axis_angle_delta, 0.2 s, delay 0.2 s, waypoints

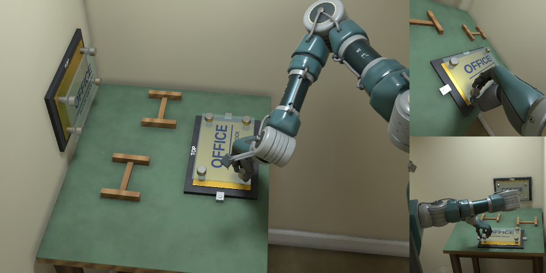R 322 -380 911, 0 1 -100, 15 -99 -1, 22, tips 16 26 124, 25 62 126, 7 64 126, -10 43 56, -22 42 51. Base. Camera 597 399 1919, -15 -67 -73, -98 21 1

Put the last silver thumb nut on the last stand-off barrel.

position: -0.1 0.0 0.0; rotation: 0.00 0.00 1.00 55.2; gripper: 2.9; thumb: 0.0 -0.1 0.0; index: -0.1 0.7 -0.1; middle: 0.0 0.5 -0.1; ring: 0.0 -0.2 0.5; little: 0.0 -0.2 0.5
